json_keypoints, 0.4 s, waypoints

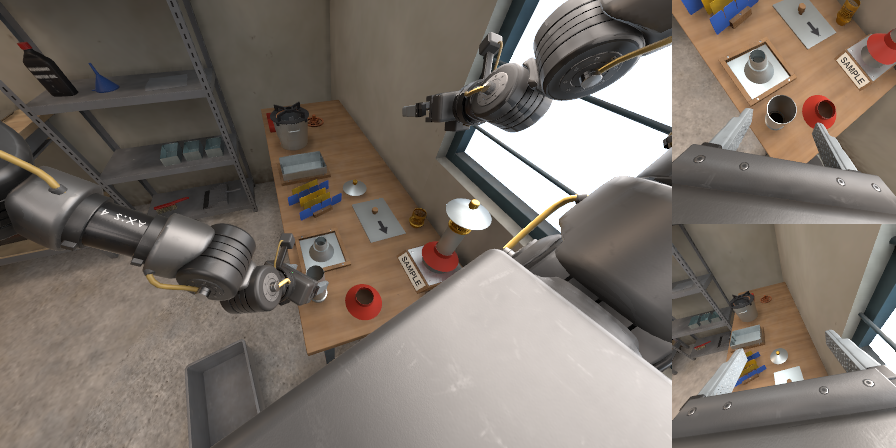R 453 -507 476, 84 -33 -42, -34 -94 5, 110. L 371 -117 187, 27 -53 -80, -88 -47 2, 84. Base. Camera 116 -41 698, 55 -34 -77, -53 -85 0
{"right": {"points": [351.9, -467.1, 527.2, 475.5, -445.9, 473.2, 430.7, -567.8, 479.4]}, "left": {"points": [339.2, -52.8, 283.4, 325.4, -141.4, 188.2, 417.1, -92.5, 186.1]}, "base": [0.0, 0.0, 0.000]}

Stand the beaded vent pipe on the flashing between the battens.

{"right": {"points": [351.5, -466.9, 527.0, 475.1, -445.7, 473.1, 430.3, -567.6, 479.3]}, "left": {"points": [350.9, -78.9, 232.4, 340.0, -163.5, 133.3, 429.9, -111.0, 133.2]}, "base": [-0.1, 0.0, 0.000]}
